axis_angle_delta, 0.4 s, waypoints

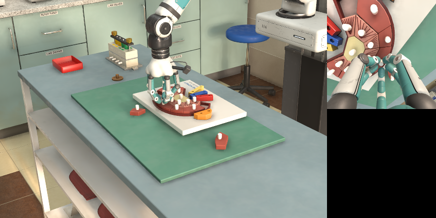R 659 0 911, 0 0 -100, 90 -44 0, 18, tips 0 -18 146, 17 -5 146, 10 14 146, -10 13 146, -16 -6 146. Base. Camera 1436 1347 1586, -45 -79 -42, -86 52 -4

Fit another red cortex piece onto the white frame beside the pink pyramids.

position: 1.9 -1.5 2.9; rotation: -0.01 0.00 -1.00 8.3; gripper: 2.2; thumb: 0.0 -0.1 0.1; index: 0.2 -0.1 0.1; middle: 0.0 0.1 0.0; ring: -0.1 0.2 0.1; little: -0.1 0.0 0.1
